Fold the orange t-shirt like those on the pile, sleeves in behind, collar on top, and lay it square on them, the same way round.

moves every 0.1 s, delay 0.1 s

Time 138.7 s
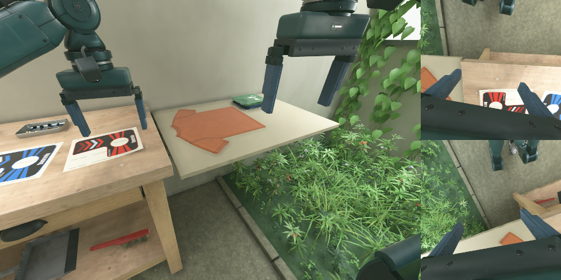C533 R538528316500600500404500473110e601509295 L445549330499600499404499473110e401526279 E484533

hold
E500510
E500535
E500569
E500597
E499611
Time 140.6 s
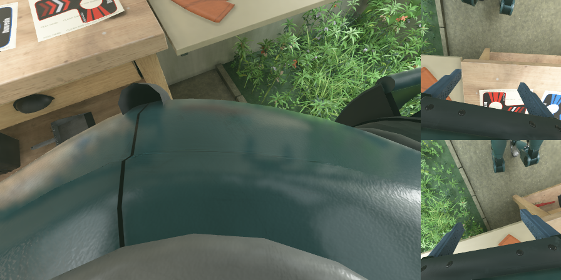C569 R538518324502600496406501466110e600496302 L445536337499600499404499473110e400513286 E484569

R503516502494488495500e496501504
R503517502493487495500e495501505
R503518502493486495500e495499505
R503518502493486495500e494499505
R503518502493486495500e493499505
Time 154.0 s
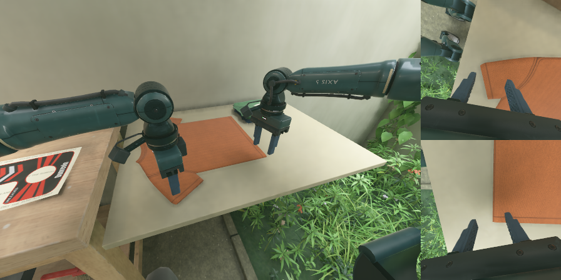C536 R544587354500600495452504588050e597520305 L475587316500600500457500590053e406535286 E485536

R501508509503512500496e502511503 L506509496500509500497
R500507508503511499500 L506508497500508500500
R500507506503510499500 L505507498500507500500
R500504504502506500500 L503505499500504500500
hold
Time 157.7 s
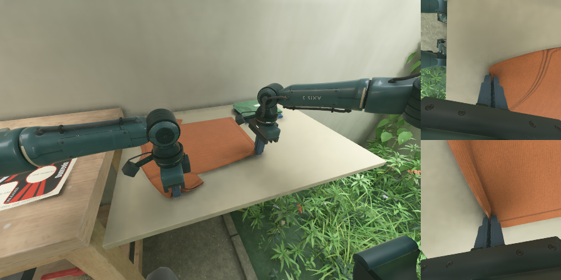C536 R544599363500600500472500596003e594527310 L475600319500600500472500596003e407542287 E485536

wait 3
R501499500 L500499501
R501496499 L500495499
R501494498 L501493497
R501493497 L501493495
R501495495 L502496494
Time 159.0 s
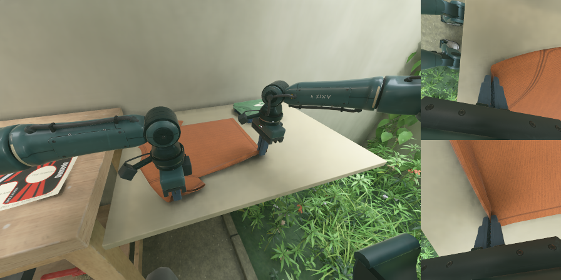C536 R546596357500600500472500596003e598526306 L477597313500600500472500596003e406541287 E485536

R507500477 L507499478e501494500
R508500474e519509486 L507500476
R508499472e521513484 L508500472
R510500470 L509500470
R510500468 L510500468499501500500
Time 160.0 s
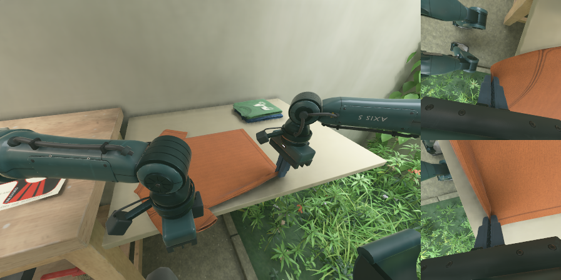C536 R553595332500600500472500596003e615532291 L484596288500600500472500596003e409539288 E485536

hold
hold
hold
R500498500498500499500 L500493500
R500496500496500499500 L499485501499500500500
R500495501495500499500 L499481503498500499500
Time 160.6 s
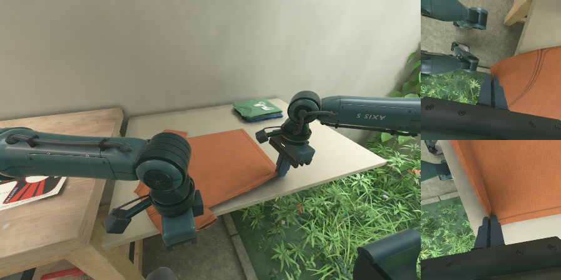C536 R553595332501600498472502596003e614532291 L484594288500600500472500596003e409538288 E485536

R500494502495500498500 L499480505498500499500
R500494503495500497500 L497479507498500500500
R499494503494500498500 L497478510498500500500
R499494504493500498500 L496478513498500499500
R499493505493500498500 L495479517498500499500
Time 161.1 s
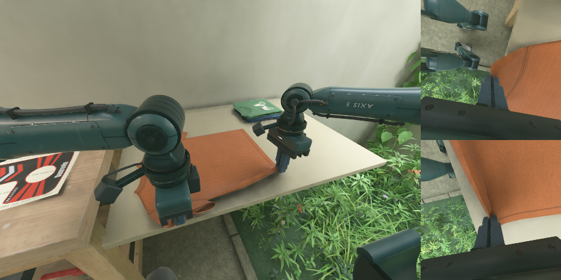C536 R553591334504599488472513595003e611529295 L483583292501600496472504596003e408533287 E485536

R499494506493500498500 L493480520497500499500
R498494506493500497500 L493481523
R498495507493500497500e485492512 L492483526498500499500
R498496508492500498500 L492486528497500500500
R498497509492500498500 L491489531497500500500
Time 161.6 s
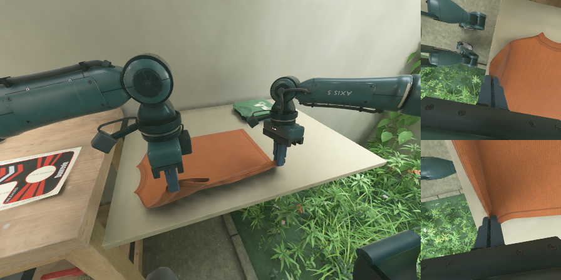C536 R552588337508596474473527592003e604526301 L479573304503600491472509596003e407531286 E485536

R497498510492500497500 L491492533498500499500
R497498510492500497500 L490496534498500499500e506497502
R497499510492500497500 L489500534498500499500e509498504
R498501510492500497500 L490503534498500500500
R497502509493500497500 L490508533498500499500
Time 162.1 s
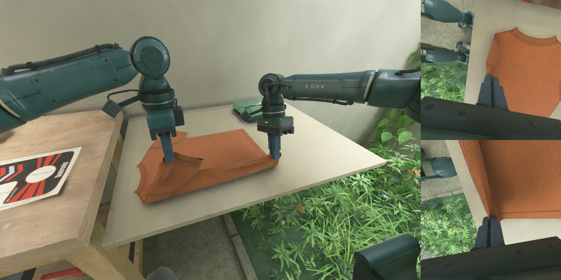C536 R550587342512591460474542587003e594525309 L474570322504599486472515595003e411530287 E485536

R497504509493500498500 L490512532498500499500
R498504508492500498500 L491514530498500500500
R498505508492500498500 L492517527498500500500
R498506507493500497500 L493519524498500499500
R498506506493500497500 L494521521498500499500
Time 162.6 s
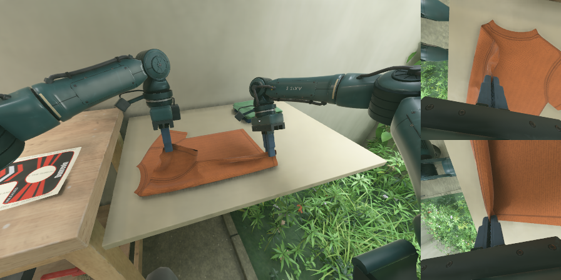C536 R549589347515584447476555580003e584528315 L469577338505598481473520594003e418534291 E485536

R498506504493500498500 L495522518498500500500
R499507504494500498500 L496523515498500500500
R500507503494500498500 L496523512
R500507502494500498500 L497522509499500499500
R499507501494500498500e483505505 L498520506498500499500
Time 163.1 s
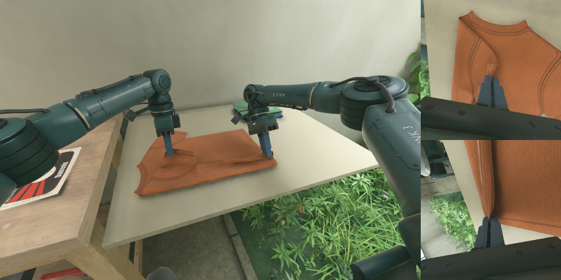C536 R548592349518576437479565573003e575533320 L467589347506597477473523593003e426540294 E485536

R499506501495500498500e483501504 L500519504
R500505501496499498500e485501503 L500517502499500500500
Re491500502 L500511500
R500501500499500500500 L500504500
hold
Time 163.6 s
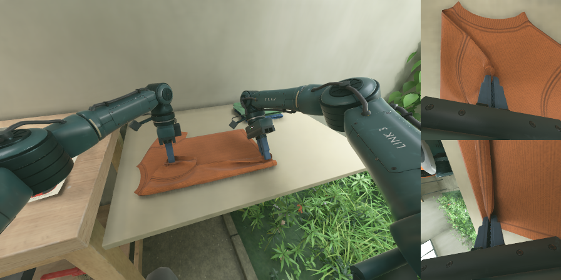C536 R548595350520571432480571568003e567535322 L466598348507597475473526593003e429545294 E485536

hold
R501500498 L502499495
R501500495 L503499489
R501499496 L503500488e486498498
R501500497 L503500490
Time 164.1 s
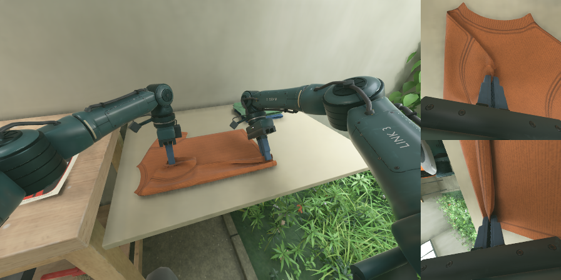C536 R548595348520571432480571568003e568534322 L467597345507597476473525593003e427545294 E485536

L502499494
R500500499500500500514 L501499497499500500514
R500499501500500500508 L499499500499500500510
R499499503500500500515 L499499503500500500523
R498499505 L499498506
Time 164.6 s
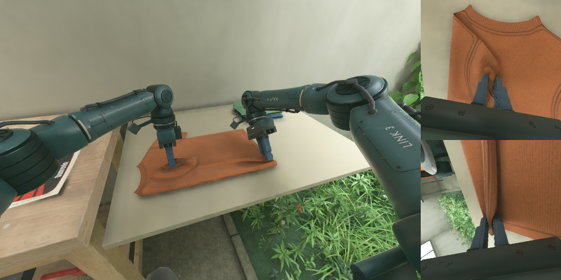C536 R548595348520571432480571568011e569534321 L468597344507597475473526593013e424545293 E485536

R498498506500500500515e490499502 L498498508500500500517
R498497508502500501500 L497498510
R497498511504500501505 L496499512500500500506
R496497513505500501500 L496499513
R496495514505500501504 L496498513500500500506
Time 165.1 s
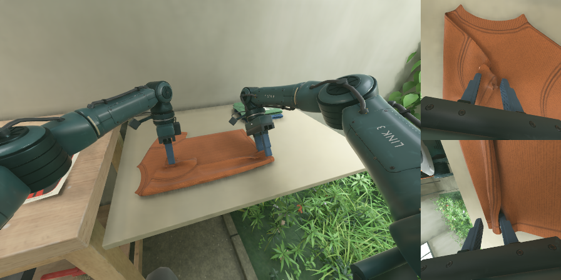C536 R547593353519574435479568571032e566534322 L466596349507597475473526593038e429544294 E485536

R496494514505500502500 L497498511
R496493513506500502504 L498497509501500500500
R496491512509500503500 L498494506504500501500
R496488512512500504503 L499490504506500502504
R496486512513500504500 L499485502507500502500
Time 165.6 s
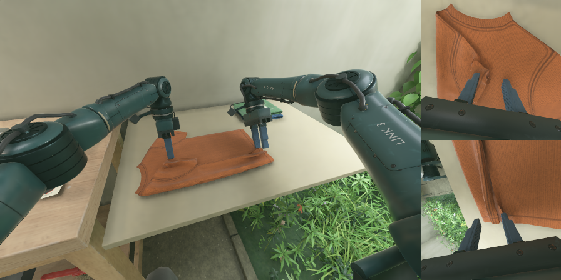C536 R545589360516582445477557579042e564532322 L465594353506597478473523594048e436543295 E485536

R496484512513500504503 L499482502508500502500
R496481512514500504500 L499478503508500502500
R497480511513500504500 L499477502507500502500
R498487506508500502500 L500485501
L500495501501500500503
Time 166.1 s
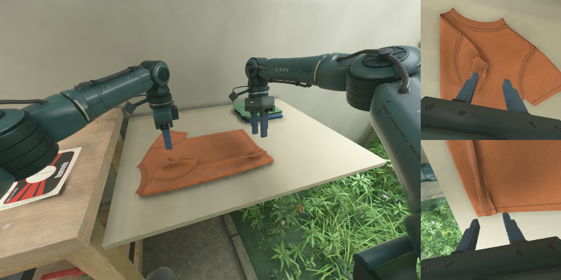C536 R543580366510594467474535590045e571522318 L464583355503600492472509596048e428537294 E485536

R500501501 L500500500500500500500
hold
L500500500
hold
hold
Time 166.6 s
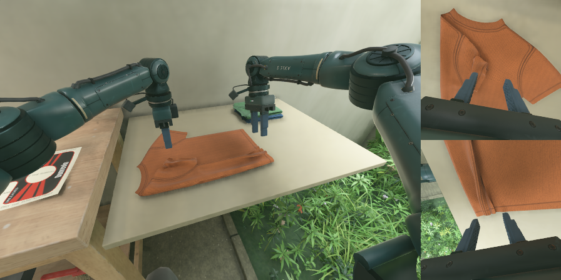C536 R543580366510594467474534590045e572521318 L465583355503600492472509596051e427536294 E485536

hold
B504501495
B516503482
B532505464
B544507449
B550508442
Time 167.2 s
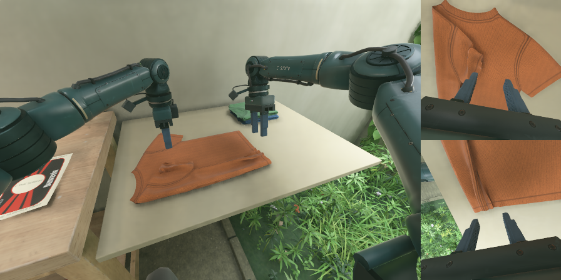C536 R543580366510594468474534590045e572521318 L465582355503600492472508596051e428536294 E485536

B548508444
B540507454
B525504471
B509501489
hold
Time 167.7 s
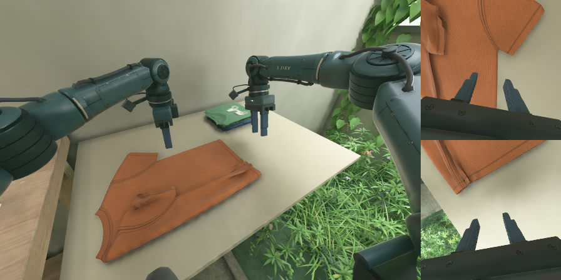C536 R543580366510594467474534590045e572521317 L465583355503600491472509596051e428536293 E485536

hold
hold
hold
hold
R484501504503498501500 L484500501501498500497
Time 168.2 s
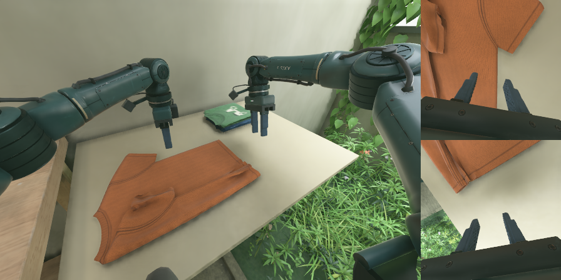C536 R543580366510594467474534590045e572521318 L465583355502600492472509596051e428536294 E485536

R469502509505496502497 L468501502501496501495
R463503510506496502500 L461502503502495501500
R466504510506496503500 L465503503502496501500
R469505509506495503500 L468503503502496500500
R471505509506495503500 L469504502502496500496
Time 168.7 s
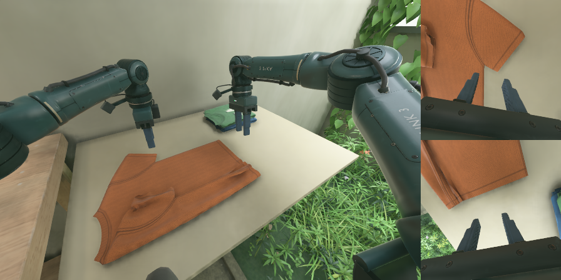C536 R528581371508597477467525591042e563522320 L448584356502600495466505594046e418537291 E485536

R473506509506496503500 L471504502502495501500
R476506508506496503497 L475504503501495501500e489500495
R478506507506496503500 L478505503501496501500e491500496
R480507507506495503496 L480506503502496501496e490500495
R484507506507495503500 L483507503502495501500
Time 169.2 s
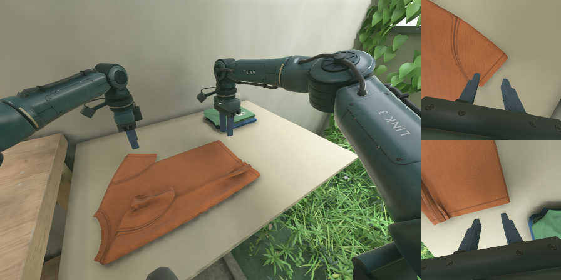C536 R513585375505599489457512590038e554524321 L433587358501600498457502590038e409538288 E485536

R487507505506496503500 L486506503502495501500
R489507505504497503500 L488507502
R490509504503498502500 L490508502500498500500
R492510504503499501500 L491511503500498500500
R494511503502498501497 L494512502500499500497
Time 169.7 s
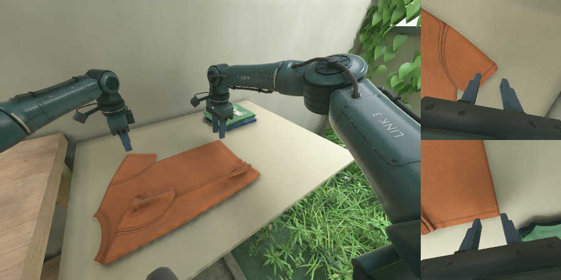C536 R508589378501600497453503588038e554525321 L428590359500600500452500588038e407540287 E485536

R495513502502498501500 L495513502500499500497
R496512501502499501500 L496512502500498500497
R499507501 L498508501
hold
R500500500
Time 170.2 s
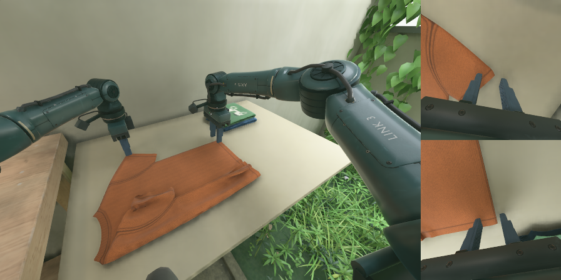C536 R506594379500600500451500587035e553528322 L425596360500600500450500587035e407543287 E485536

hold
hold
R500500500
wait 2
R500503500 L500503499
R500507500 L500506499
R500509500 L501509499
R500509499e499501500 L501509498
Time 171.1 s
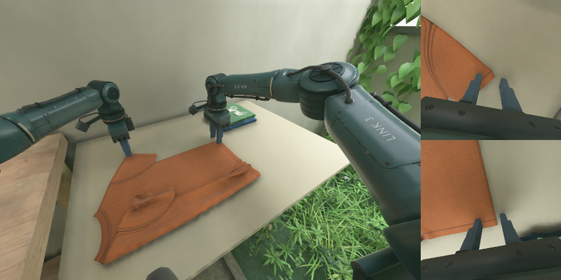C536 R506596379500600500451500587035e553528322 L425597360500600500450500587035e406543287 E485536

R500509499 L501509498
R500507500 L500508499
R501505500
L500503500
hold
R500505500
hold
R500504500
R501503500500500500491 L500503500500500500492
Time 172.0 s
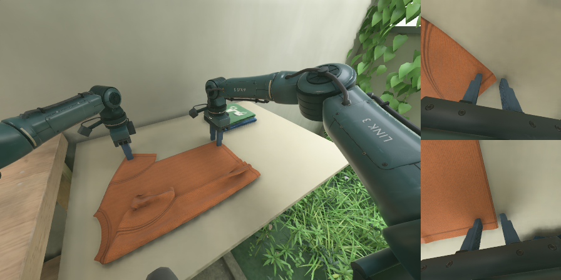C536 R506598379500600500451500587035e552529323 L426600359500600500450500587035e406545287 E485536

R502502498 L501503498
R502502496500500501487 L502503496500500500483
R502503496 L502503496
R502503497500499500491 L501503497500500501491
R503503497 L502503497
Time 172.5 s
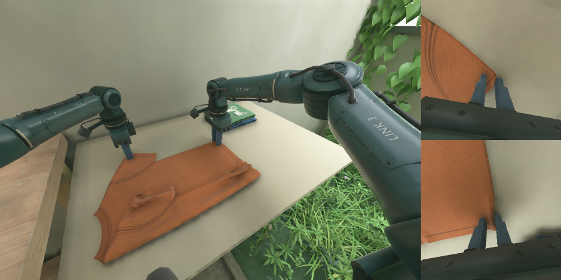C536 R507598377500600500451500587013e555528322 L427600357500600500450500587013e404545286 E485536

R502503498500500500500 L501503497500500500495
R502502498500500500495
R502502498 L500503499
L500503499
hold
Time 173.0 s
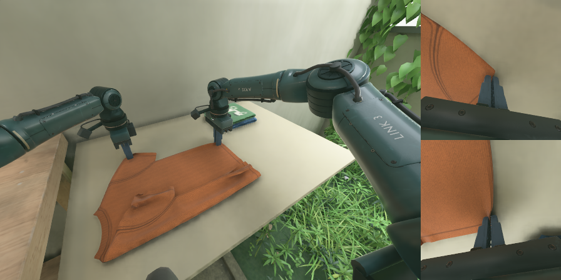C536 R507598376500600500450500587004e556527322 L427600356500600500450500587003e403545285 E485536

hold
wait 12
R501500500501500501500 L500495499500500501500
R501497499503500502500 L501487498501500501500
R501493499504501502500 L502479497503500501500e494486497
R501491498504501502500 L502477495503500502500
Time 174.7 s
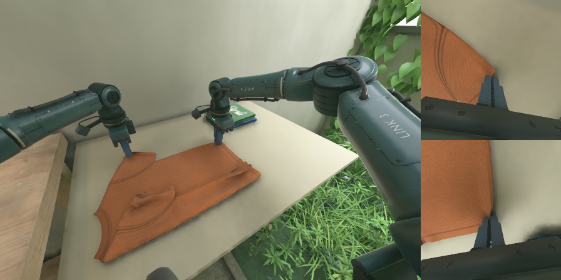C536 R508596376498600504451496587004e560525321 L428595355499600502450498587003e401542284 E485536

R501490498505500503500 L504475493502500502500
R502491497505500503500 L505475491502500501500
R502490496505500503500 L508475487503500501500
R502490495505500503500 L509474484503500502500
R504490494505500504500e517487493 L511475481503500502500
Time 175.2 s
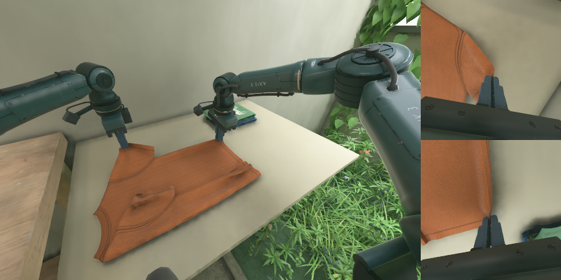C536 R509592374493599512451486586004e566521319 L431583350496600507450492586003e398536281 E485536

R505490493506499504500 L512477479503500502500
R504491492506500504500 L514479476503500502500
R504492491506500504500 L515481474503500502500
R505492490506500504500e522498492 L517484471503500502500
R506493490506500504500e523503493 L518487469503500501500
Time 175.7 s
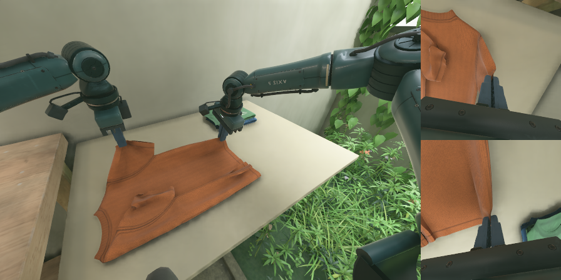C536 R511587370486596523452473584004e575516315 L438571338492599514451484586003e392531276 E485536

R507495490506500503500e522502492 L518492469503500501500
R506497490506500503500 L518496468502500502500
R506498490506500504500 L519500468502500502500
R506499490506500504500e520505491 L518504469503500502500
R506501490506500504500e520509492 L517508471503500502500e500496498
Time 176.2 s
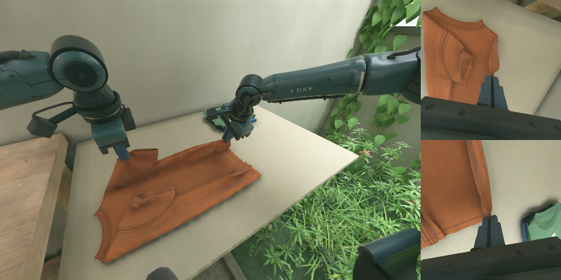C536 R514586364480592534455460580004e587516310 L448569320489597520452477585003e390528273 E485536

R505503490506500504500e517509493 L516511473503500502500
R504504491506500504500e516507493 L515515475503500502500
R504505492506500503500 L513518477503500502500
R504506494506500503500 L512520481502500501500
R503506494505500504500e513512495 L510521484502500501500
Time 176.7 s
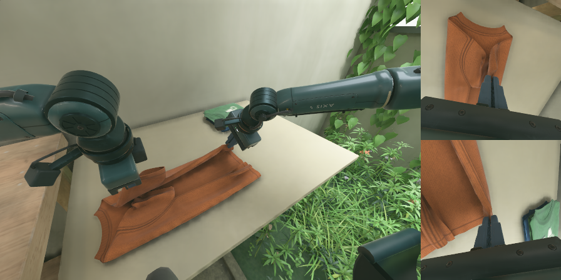C536 R517587360475586545458449575004e596520306 L455576307485595526453470583003e391527273 E485536

R502507495505499504500e512515496 L508523487503500502500
R502507497505499503500e509515497 L507523489503500502500
R501507498505500503500 L505523492502500501500
R501507498504500503500 L503521495502500501500
R501507498504500502500 L502520497502500501500
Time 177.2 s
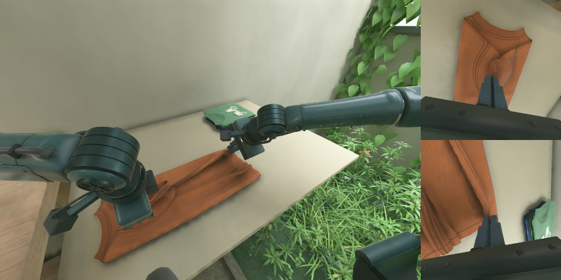C536 R518591358470580553461439569004e602527304 L459588301483594530453465581003e394531277 E485536

R500507499504500502500 L501518498502501501500
R500504500 L500511499
L500504500
hold
L500500500
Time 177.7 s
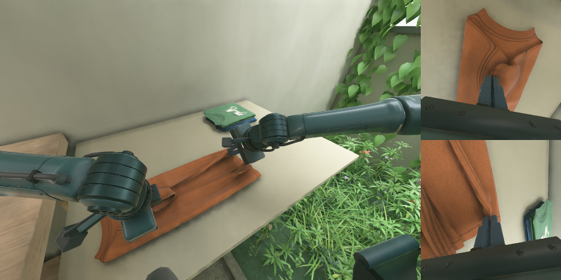C536 R518593357468577556462436566004e603530303 L459594300482593533454463581003e395535279 E485536

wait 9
R501500498499500499500 L501501498
R502501496498500499500 L503502495
R502501496497500499500 L503502494
R502501497497500498500 L503502495
R502500498498500498500 L503502496
